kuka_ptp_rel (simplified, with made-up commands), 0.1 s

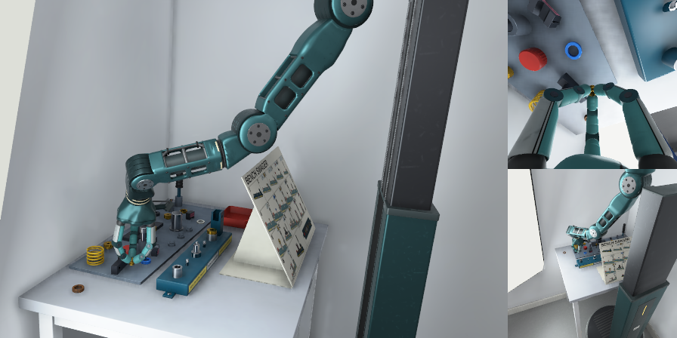R joints -25 26 50 -40 -75 -78, 512 125 53, 6 5 -100, -42 91 2, 7, tips 0 -12 151, 10 6 152, -10 6 152. Torso joints 840. Base. Camera 79 1100 563, 15 -96 -25, -98 -17 8

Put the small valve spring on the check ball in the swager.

GRIP(0.0)
